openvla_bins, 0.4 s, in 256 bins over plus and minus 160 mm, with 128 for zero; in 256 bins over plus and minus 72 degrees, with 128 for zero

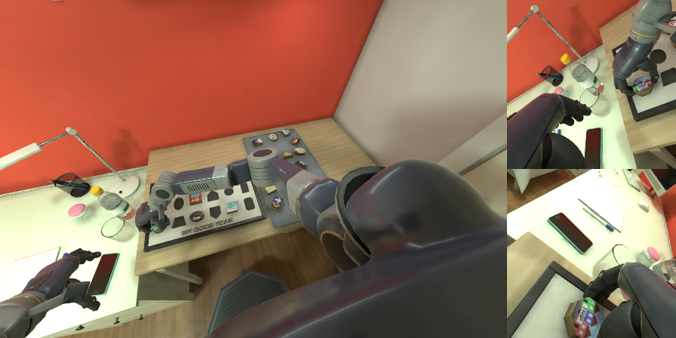R -366 215 644, 0 62 78, -96 22 -18, 47, tips 15 13 125, 24 75 126, 7 75 125, -10 43 56, -22 41 51. L -386 266 409, 0 61 79, 51 68 -53, 96, tips 15 12 123, 21 -106 124, 4 -106 125, -13 -107 122, -28 -104 102. Base. Head -31 52. Camera 673, 0 -62 -79

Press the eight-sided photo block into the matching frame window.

132 118 117 128 129 127 157 128 125 128 128 134 128 128 134 128 128 127 132 128 127 131 128 128 128 128 128 128 255 128 128 128 128 128 128 128 128 128 128 128 128 128 128 128 128 128 128 128 128
